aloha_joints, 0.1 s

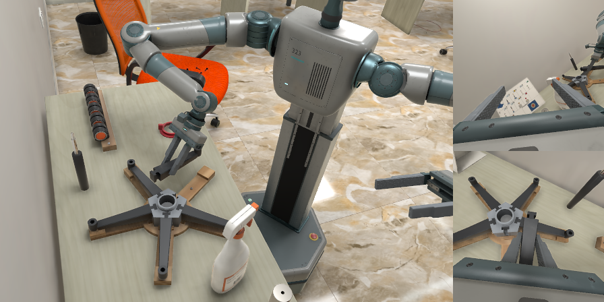R joints 84 50 -108 136 -144 85 105, 552 -254 115, 56 -12 -82, -20 -98 1, 35. L joints 28 103 -34 115 17 30 -127, 562 405 466, 68 -73 -7, -69 -60 -41, 128. Torso joints 829. Base. Camera 1264 358 1092, -64 -35 -68, -56 82 9
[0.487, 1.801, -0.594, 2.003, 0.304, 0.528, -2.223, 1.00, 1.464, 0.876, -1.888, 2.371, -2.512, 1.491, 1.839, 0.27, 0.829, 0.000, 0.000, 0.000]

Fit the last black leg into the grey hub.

[0.488, 1.801, -0.596, 2.004, 0.304, 0.528, -2.225, 1.00, 1.459, 0.799, -1.909, 2.406, -2.550, 1.453, 1.780, 0.20, 0.829, 0.000, 0.000, 0.000]
